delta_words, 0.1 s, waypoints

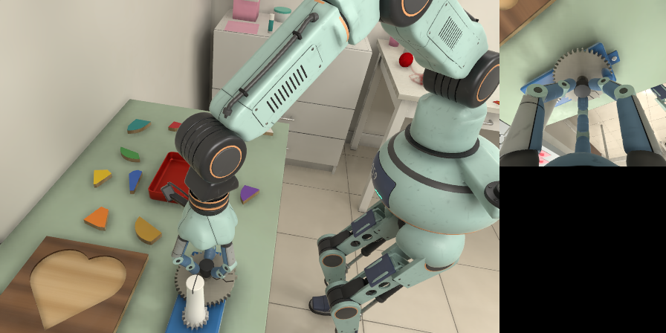R -28 533 388, 0 100 -1, 92 1 39, 24, tips 0 -21 146, 17 9 147, -17 10 147. Base. Camera 606, 6 62 78, 100 -9 0

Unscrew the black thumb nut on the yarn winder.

R up 8 away 2 cw 5 open 3t500498500i502501500m498501500 B500500500
